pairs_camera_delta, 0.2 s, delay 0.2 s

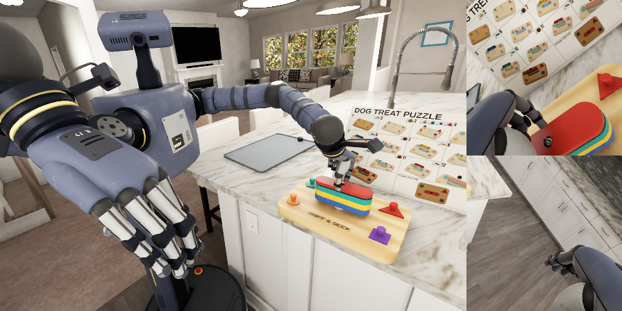R -97 92 254, 9 91 40, 94 6 -35, 96, tips 15 -12 123, 21 106 124, 4 106 125, -13 107 122, -28 104 102. L 326 84 665, 10 91 40, -70 35 -62, 25, tips 15 -19 124, 15 -75 125, 6 -45 63, -11 -43 56, -22 -42 51. Base. Camera 1409, -9 -91 -40

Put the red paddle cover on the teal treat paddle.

L: position x=+1 y=+3 z=+1 rotation rx=+0.0 ry=+0.1 rz=+0.0 grip=-15 thumb thumb_x=+0 thumb_y=-11 thumb_z=-2 index index_x=+1 index_y=+11 index_z=-2 middle middle_x=+0 middle_y=+0 middle_z=+0 ring ring_x=+0 ring_y=+0 ring_z=+0 little little_x=+1 little_y=+1 little_z=+0 | base forward=+0 left=+0 turn_left=+0.0
